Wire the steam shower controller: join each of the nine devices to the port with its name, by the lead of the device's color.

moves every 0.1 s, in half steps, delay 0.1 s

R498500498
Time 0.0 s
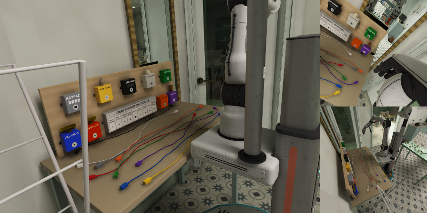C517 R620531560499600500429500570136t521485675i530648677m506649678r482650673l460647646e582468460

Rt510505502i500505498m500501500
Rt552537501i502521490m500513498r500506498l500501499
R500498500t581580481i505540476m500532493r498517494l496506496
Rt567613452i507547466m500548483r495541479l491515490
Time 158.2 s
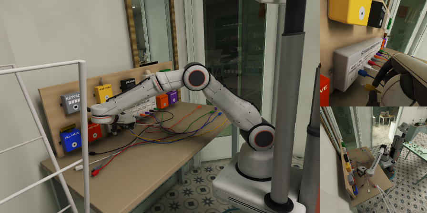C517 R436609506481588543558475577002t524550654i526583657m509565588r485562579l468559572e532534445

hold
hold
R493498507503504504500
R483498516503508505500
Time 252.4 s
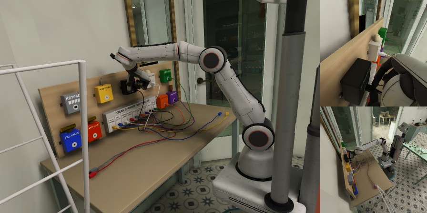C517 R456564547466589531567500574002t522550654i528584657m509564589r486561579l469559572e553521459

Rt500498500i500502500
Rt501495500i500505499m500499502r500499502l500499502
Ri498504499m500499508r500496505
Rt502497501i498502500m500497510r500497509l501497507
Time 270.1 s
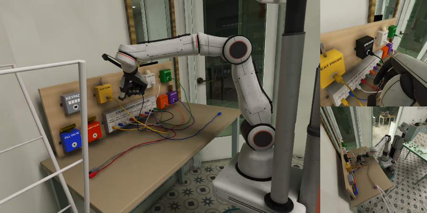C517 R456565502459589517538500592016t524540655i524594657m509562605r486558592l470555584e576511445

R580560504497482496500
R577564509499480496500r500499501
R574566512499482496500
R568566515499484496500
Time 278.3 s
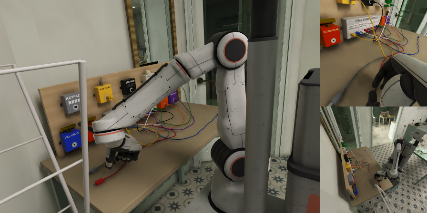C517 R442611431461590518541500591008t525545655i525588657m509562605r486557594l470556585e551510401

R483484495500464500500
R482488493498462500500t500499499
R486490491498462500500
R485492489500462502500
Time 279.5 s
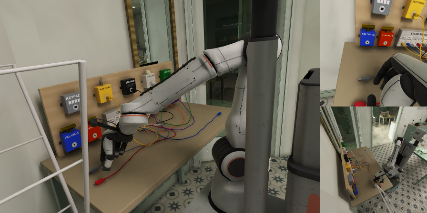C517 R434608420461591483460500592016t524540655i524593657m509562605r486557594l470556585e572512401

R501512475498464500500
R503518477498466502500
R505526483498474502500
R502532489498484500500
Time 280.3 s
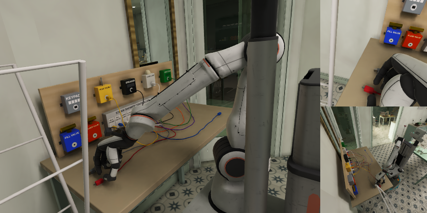C517 R434615413469591472433500574016t524540655i524593657m509562605r486557594l470556585e571512399

R497508505498502500500t500504500i500497500
R493518507t500503500i500497499
R491522508498502500500t501508498i502492497m500500497r500501497l501500497
R493522507t500499500i500499500m500501500r501500500l501500500
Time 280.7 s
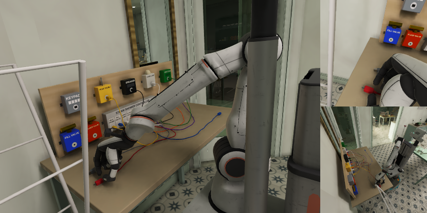C517 R433617414468590471434500575012t524543655i524591656m509561605r486557594l470556585e567511399

R499520504500502500500t500503498i500495498m500501499r500500499l500500499
R500518502t499498501i499501501m500500502r500500502l500500501
Rt500501500i500497500m500500501r499500500
Rt500499501i500502501m500500502r500500501
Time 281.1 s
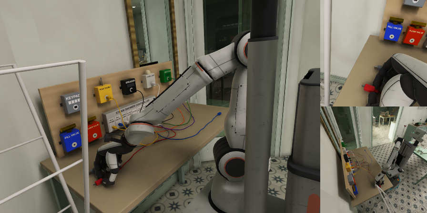C517 R432622415468590472434501576008t524545654i525588656m509562604r486557593l470556584e564511400

R502500502t500499501
hold
Rt500502501i500498501
Rt500505501i500496501
Ri500495500
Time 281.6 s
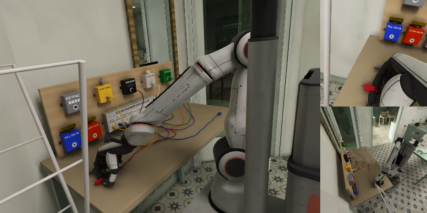C517 R432621415468590472435500576006t525547655i525587657m509562606r486557594l470556584e564511400

Ri500495500
Rt499503500i500495500
Rt500500499i501498499m500500499
Rt500505496i501494496m500500496r500501497l501500497
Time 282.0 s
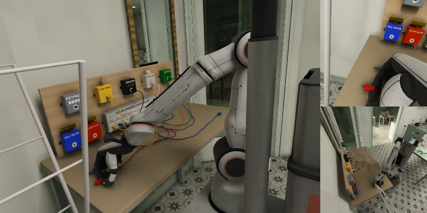C517 R432621415468590472435500576002t525549655i525583657m509562605r486557594l470556584e564511400

Rt501510494i502490494m500499495r500500496
Rt501507497i501493497m500500495r500500496l501501496
Rt500503499i500497499m500500495r500500496l501501496
Rm500500496r500500496
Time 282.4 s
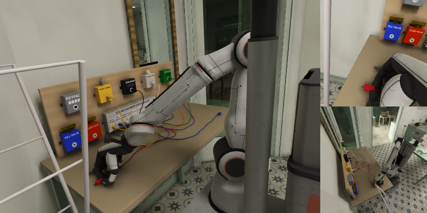C517 R432622415468590472435500576001t525550653i526582656m509562599r486557588l470557579e564511400

Rm500500496r500501496l500501497
Rt501505499i501495498m500500496r500501496l500501497
Rm500500496r499501496l500501497
R500496500m500500496r499501496l500501497
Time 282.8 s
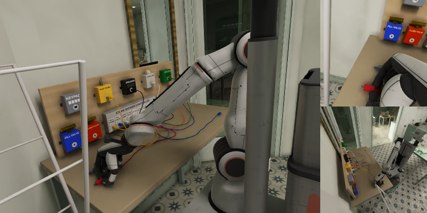C517 R432622415468590472435500576001t525550654i526582656m509562593r486558583l470558575e564511400

R500482502
R499462506500502500500t500505498m500502498r500502498l500501498
R496444521500512502500
R493438534502520502500i501494498m500502499r500502498
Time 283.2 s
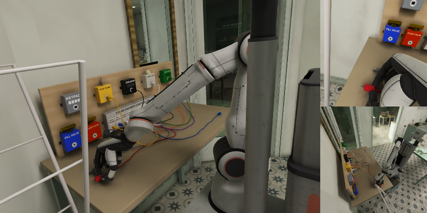C517 R432615417466590473437500578001t525550654i526583656m509563590r486560580l469559573e568511399

R489448547502528502500m500501499
R485462556502534502500t501507498i501493497
R486474562504538501500t501508497i501491496
R488480562506538501500t501510496i502490495
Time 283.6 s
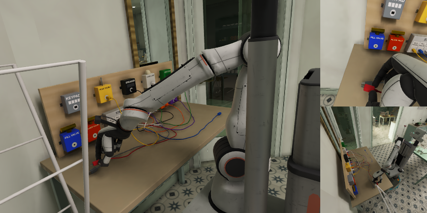C517 R429606429460590483457498590001t525550654i526582656m509564589r486561579l469559572e567511399

R488484564506538501500t501511495i502489494
R490488563504538501500t501512495i502488494
R490492563504538501500t502512495
R492496561506538501500
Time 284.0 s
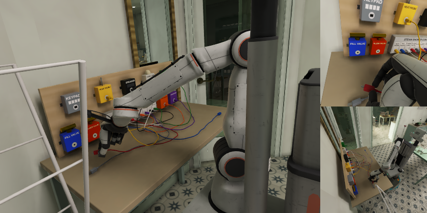C517 R427603443457590496483496599001t525551654i526582656m509564589r486561579l469559572e559510400

R494498560506538501500
R493498558506538501500
R495500558506538501500
R495504554506538499500
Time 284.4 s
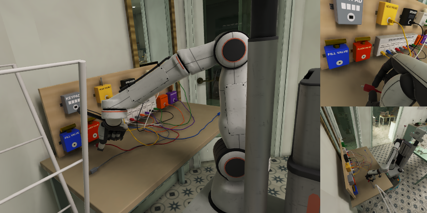C517 R425602456457590511511493599001t525551654i526582656m509564589r486561579l469559572e548510402

R496506552506538499500
R496506550506538499500
R495506548506536499500
R493508544505536497500
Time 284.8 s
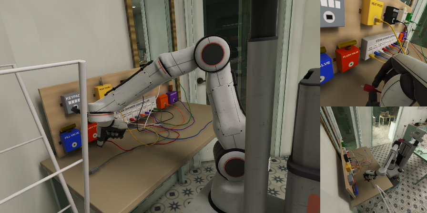C517 R425604467463590525538490592001t525551654i526582656m509564589r486561579l469559572e534512404

R492510540505538497500
R489512539506538499500
R480516543506536499500
R471520549504532497500
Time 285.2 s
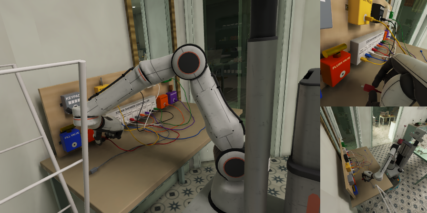C517 R422606477473589537561486578001t525551654i526582656m509564589r486561579l469559572e517518408

R466518546502518498500
R470514535502506500500
R484506520
hold
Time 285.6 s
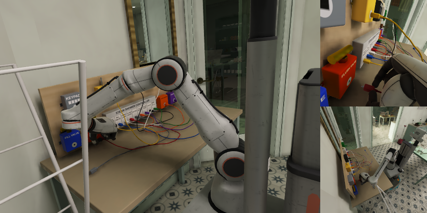C517 R416610484479589540568485572001t525551654i526582656m509564589r486561579l469559572e506524411

R502496500t501510496i502490495
Rt501506498i501493497m500500499r499501499
Rt501504498i501495497
hold
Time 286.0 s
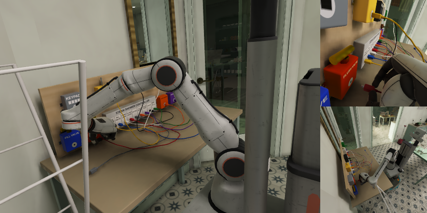C517 R416610484478589540568485572002t525550654i526582656m509564588r485561579l469559572e506524411

Rt501505498
R502496500i501495498m500500501
hold
hold
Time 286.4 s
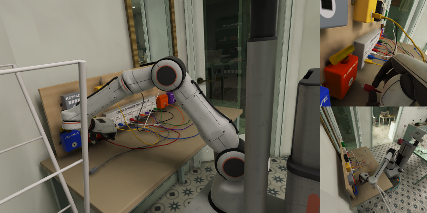C517 R416610484478589540568485572002t525550654i526582656m509564589r485561579l469559572e506524411

hold
R493498507500502502500
R485498515503504504500
R481498518503504504500
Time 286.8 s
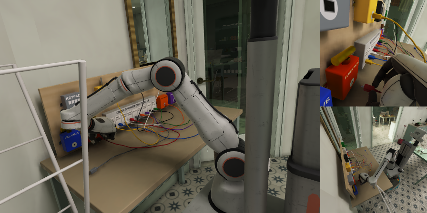C517 R414610486477588541569485571002t525550654i526582656m509564589r485561579l469559572e504525412

R483498516503504504500
R486496513
R490496510
R492496510500500502500
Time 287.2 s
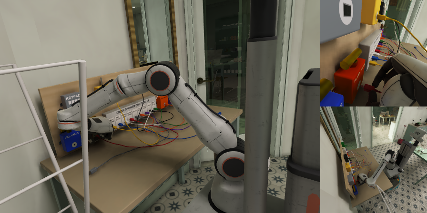C517 R411610489477588542570485569002t525550654i526582656m509564589r485561579l469559572e501528413

R492498510
R495498507
hold
Rt501506498i501493497
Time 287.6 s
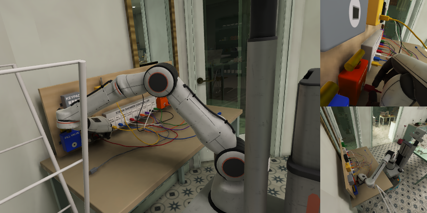C517 R409609490477588542571485569002t525550654i526582656m509564589r485561579l469559572e500529414

Rt501508497i501492496
R500498502t502511496i502489494r500500501
R495498505t503516493i503484491
R489498508t503519491i504481489
R488498511r500500499
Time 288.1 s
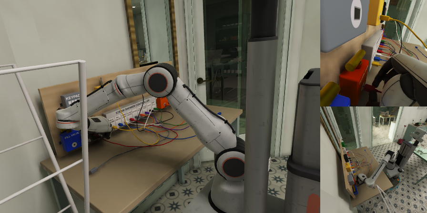C517 R408610491477588542571485569001t525551654i526582656m509564589r486561580l469559572e499529414

R488498511t503519491
R489498508i504480489
hold
hold
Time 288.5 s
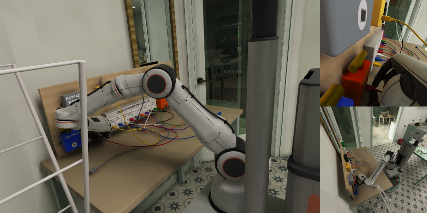C517 R408609491477588542571486569001t524551654i527583656m509564589r486561579l469559572e498530415

R496500503t503514493i502485492
R500498502t501505498i500494498
Rt500499500i499500500
Rt500499500i500501500
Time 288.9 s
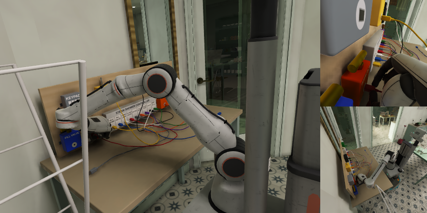C517 R408609491476587543571486569002t524550654i526583657m509564589r486561579l469559572e499529414

Rt500498500i500502500
Rt500498500i500502500
R502498500t500495501i499505500m500499502r500499502l500499502
Rm500499508r500496505
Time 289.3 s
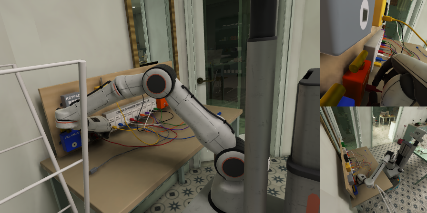C517 R407609492477588542571485569006t523547654i526587657m509564590r486560580l469559573e498530415

Rt501497501m500499508r500498508l501497507
Rt501499500m500500509r500499506l501499504
Rm500499508r500500503l502497505
Ri499500500m500499506r500500503l501498504
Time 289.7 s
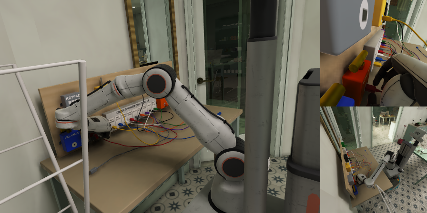C517 R408609491477588542571485569010t524544654i525589657m509562602r486558588l469556579e498530415

Rm500499504r500500503
Rr500500503l500500502
Rr500500503l501500502
Rr500500503l501501502
R509490494t500496500i500504499
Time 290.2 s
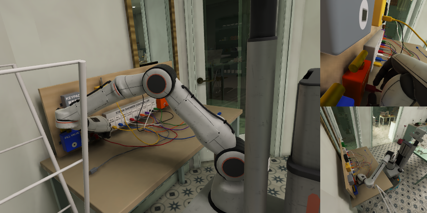C517 R408609491477588542570485569010t524544654i525590657m509561605r486557592l470554583e498530414

R516474480l500501501
R529460460i500503500
R538456437
R549460421t500499500
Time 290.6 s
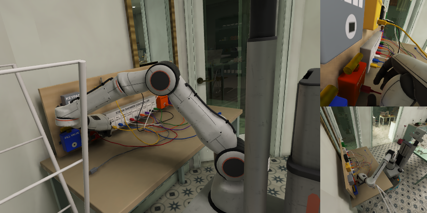C517 R412604485476587542570485570015t524541654i525593656m509561605r486558594l470556584e505524410

R556464415
R565470418
R572474422
R581476428
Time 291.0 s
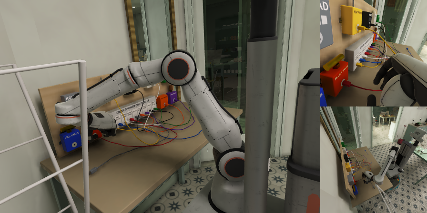C517 R423597467476587543570485570016t524540654i525594656m509561605r486558594l470556585e519516404

R591478437500502498500
R598480452500504498500
R603484467498506498500
R607486486498512498500
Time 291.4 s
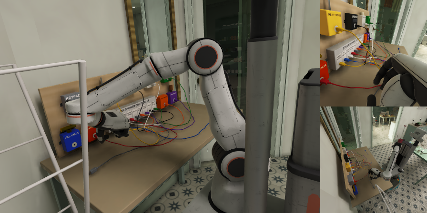C517 R443592455476587543571485569016t524540654i525594656m509561605r486558594l470556585e538511401

R609488503496520499500
R606490517496524499500
R604492530498526498500
R604496540498528498500
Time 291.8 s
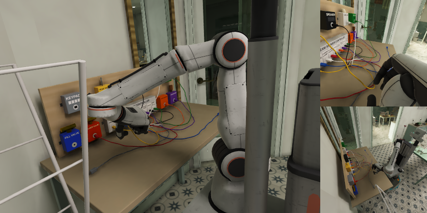C517 R465590456480588544579488560016t524540654i525594656m509561605r486558594l470556585e555510401

R600498549498528498500
R595498556498528500500
R590498563498528500500
R587500566498528500500
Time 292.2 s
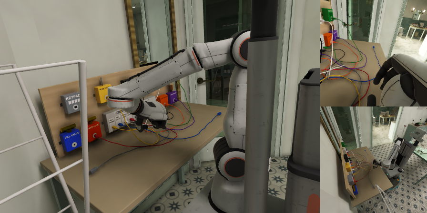C517 R486589466487588545589490544016t524540654i525594656m509561605r486558594l470556585e565511398

R586500570500530500500
R584502573500528500500
R581504576500528500500
R579504578500528500500
